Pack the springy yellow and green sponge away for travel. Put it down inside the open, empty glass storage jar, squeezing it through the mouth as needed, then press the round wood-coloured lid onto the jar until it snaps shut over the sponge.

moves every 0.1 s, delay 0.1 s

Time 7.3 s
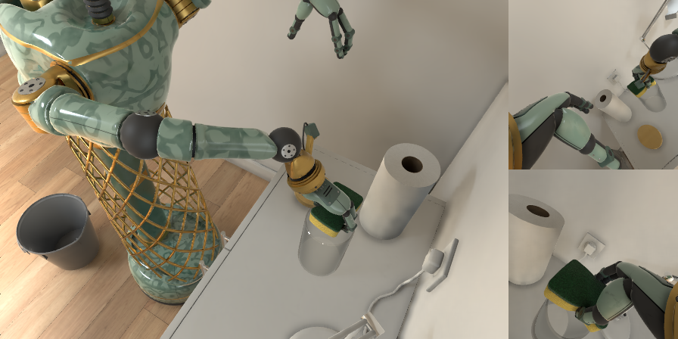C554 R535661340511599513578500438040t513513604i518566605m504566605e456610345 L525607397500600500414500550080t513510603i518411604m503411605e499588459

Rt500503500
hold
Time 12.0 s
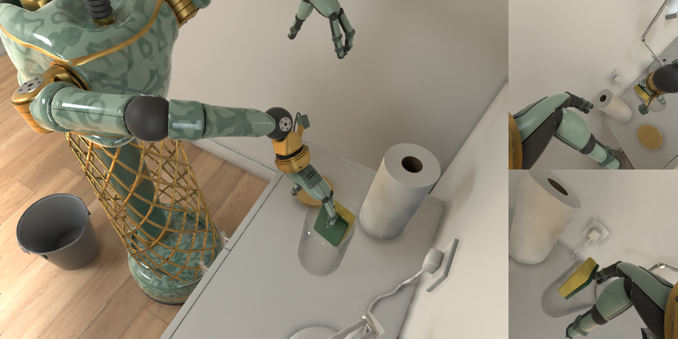C554 R527668349500600500572500430081t513493604i518586605m503586605e458607350 L525607397500600500414500550080t513510603i518411604m503411605e499588459

R494519498
R493520497
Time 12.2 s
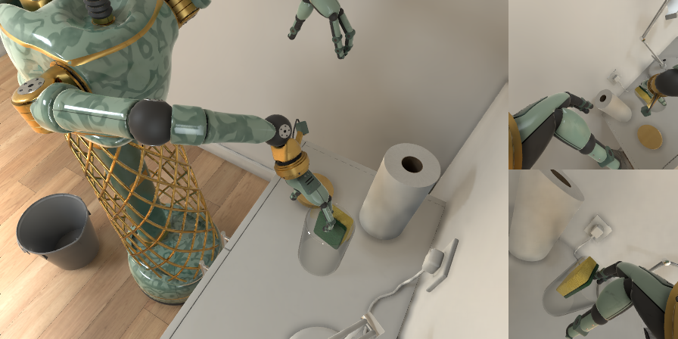C554 R527674348500600500572500430080t513493604i518586605m503586605e458610350 L525607397500600500414500550080t513510603i518411604m503411605e499588459

R494521498
R496520499
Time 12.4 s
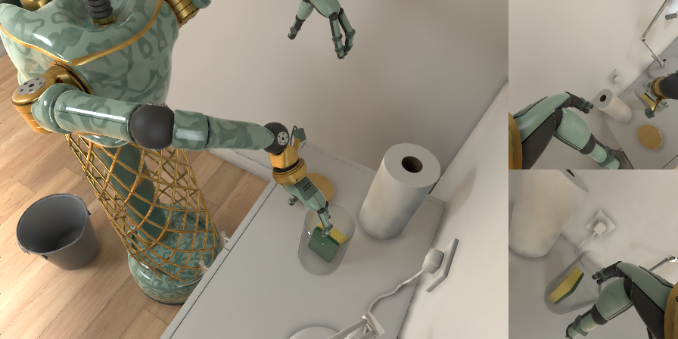C554 R526677348500600500572500430080t513493604i518586605m503586605e458611350 L525607397500600500414500550080t513510603i518411604m503411605e499588459

R497516499
R497509500
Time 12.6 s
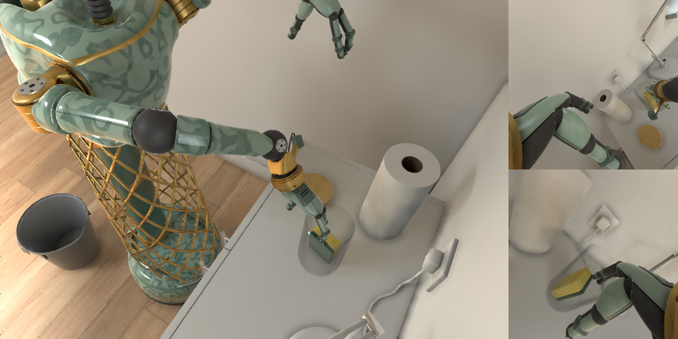C554 R526682348500600500572500430080t513493604i518586605m503586605e459614350 L525607397500600500414500550080t513510603i518411604m503411605e499588459

R497503500
hold
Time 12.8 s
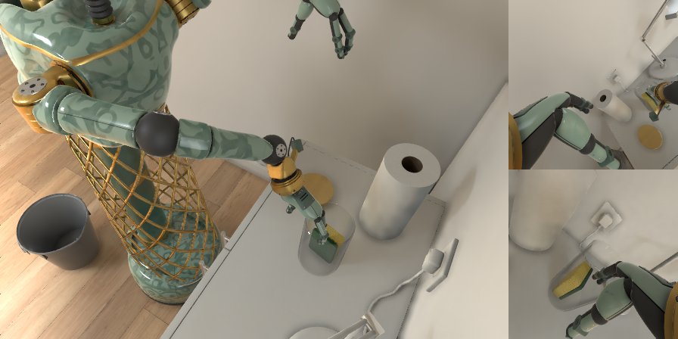C554 R526684348500600500572500430080t513493604i518586605m503586605e459615350 L525607397500600500414500550080t513510603i518411604m503411605e499588459

hold
hold
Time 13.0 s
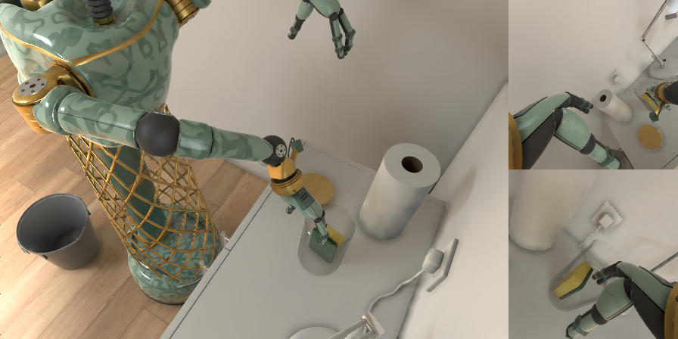C554 R526684348500600500572500430080t513493604i518586605m503586605e459616350 L525607397500600500414500550080t513510603i518411604m503411605e499588459

hold
R498499499
hold
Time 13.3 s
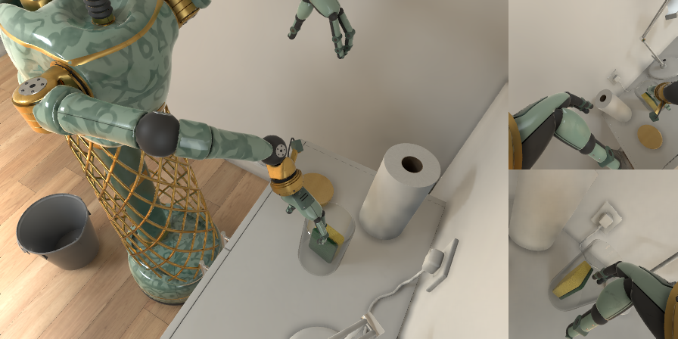C554 R526684347500600500572500430080t513493604i518586605m503586605e459615350 L525607397500600500414500550080t513510603i518411604m503411605e499588459

R497499500
hold
hold
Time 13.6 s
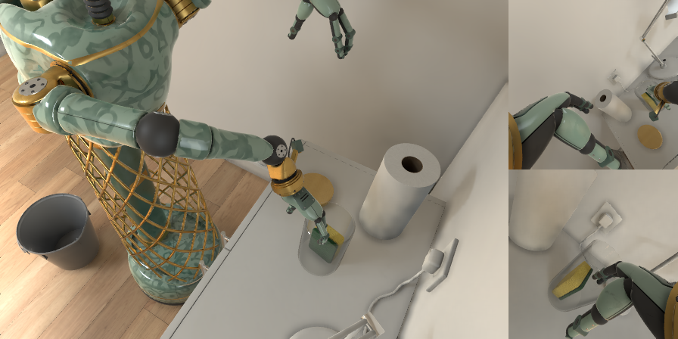C554 R526684347500600500572500430080t513493604i518586605m503586605e459616350 L525607397500600500414500550080t513510603i518411604m503411605e499588459

R495492497
R493483494
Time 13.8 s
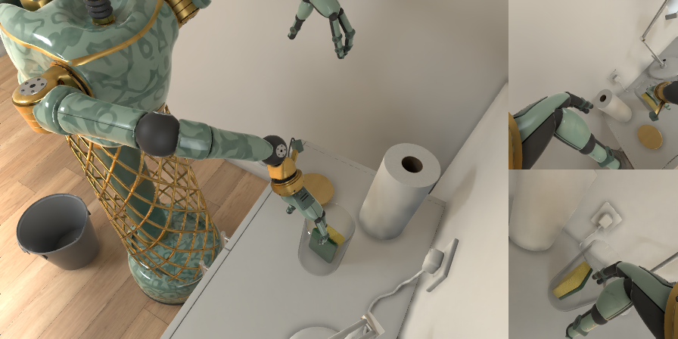C554 R526684347500600500572500430080t513493604i518586605m503586605e459615350 L525607397500600500414500550080t513510603i518411604m503411605e499588459

R494471496
R496460499 L498502499
